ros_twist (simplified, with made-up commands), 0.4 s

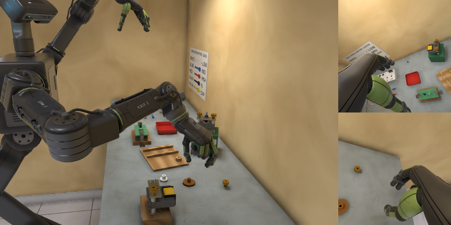R 532 -414 144, 1 -1 -100, 79 -61 1, 44, tips 15 18 124, 24 76 125, 6 76 125, -10 40 66, -21 39 59. L 423 56 515, 0 0 -100, -99 -14 0, 96, tips 15 12 123, 21 -106 124, 4 -106 125, -13 -107 122, -28 -104 102. Base. Camera 234 -1060 530, 28 91 -32, 96 -29 2

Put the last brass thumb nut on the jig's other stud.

right_twist: {linear: {x: 0.225, y: 0.088, z: -0.066}, angular: {x: 0.01, y: -0.01, z: 0.37}}
right_gripper: {position: 0.043}
right_thumb: {thumb_x: 0.000, thumb_y: 0.000, thumb_z: 0.000}
right_index: {index_x: 0.000, index_y: 0.000, index_z: 0.000}
right_middle: {middle_x: 0.000, middle_y: 0.000, middle_z: 0.000}
right_ring: {ring_x: 0.000, ring_y: 0.000, ring_z: 0.000}
right_little: {little_x: 0.000, little_y: 0.000, little_z: 0.000}
left_twist: {linear: {x: 0.001, y: 0.000, z: 0.000}, angular: {x: 0.00, y: 0.00, z: 0.00}}
left_gripper: {position: 0.096}
left_thumb: {thumb_x: 0.000, thumb_y: 0.000, thumb_z: 0.000}
left_index: {index_x: 0.000, index_y: 0.000, index_z: 0.000}
left_middle: {middle_x: 0.000, middle_y: 0.000, middle_z: 0.000}
left_ring: {ring_x: 0.000, ring_y: 0.000, ring_z: 0.000}
left_little: {little_x: 0.000, little_y: 0.000, little_z: 0.000}
cmd_vel: {linear: {x: 0.000, y: 0.000}, angular: {z: 0.000}}
